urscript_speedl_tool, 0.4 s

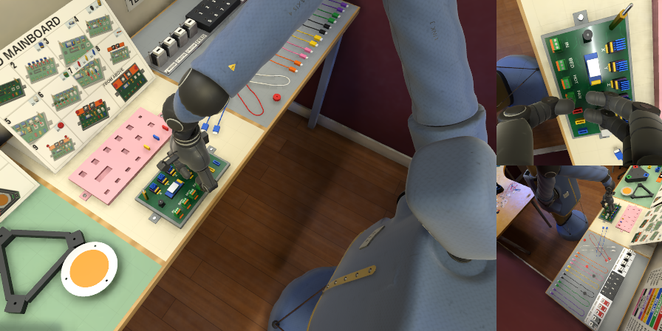R -111 838 469, 1 100 -1, -66 1 75, 15, tips 0 -18 157, 15 19 160, -15 18 160. Base. Camera 1618, 2 85 52, 100 -3 0

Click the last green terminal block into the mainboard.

speedl(in_tool([0.001, -0.004, 0.020, 0.00, 0.00, 0.00]), a=5)
rq_move(226)
set_thumb([0.000, -0.004, 0.003])
set_index([0.000, 0.000, 0.000])
set_middle([0.000, 0.000, 0.000])
set_base([0.000, 0.000, 0.000])
